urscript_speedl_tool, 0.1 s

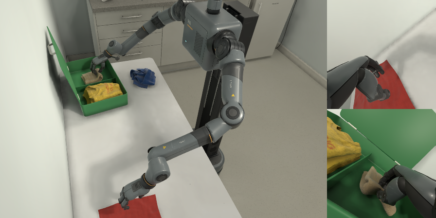R -406 1062 1414, -20 97 -11, -88 -23 -42, 7, tips 16 38 122, 25 61 124, 6 62 124, -14 58 122. L -78 1015 487, 0 100 0, 94 0 33, 46, tips 17 -16 124, 26 -78 125, 6 -78 125, -15 -78 121. Base. Camera 1106, 4 70 71, 100 -5 0

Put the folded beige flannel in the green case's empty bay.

speedl(in_tool([0.001, -0.006, 0.000, 0.04, 0.01, 0.00]), a=5) # right
rq_move(255) # right
set_thumb([0.000, 0.000, 0.000]) # right
set_index([0.000, 0.000, 0.000]) # right
set_middle([0.000, 0.000, 0.000]) # right
set_ring([0.000, 0.000, 0.000]) # right
speedl(in_tool([0.000, 0.000, 0.000, 0.00, 0.00, 0.00]), a=5) # left
rq_move(132) # left
set_thumb([0.000, 0.000, 0.000]) # left
set_index([0.000, 0.000, 0.000]) # left
set_middle([0.000, 0.000, 0.000]) # left
set_ring([0.000, 0.000, 0.000]) # left
set_base([0.000, 0.000, 0.00])
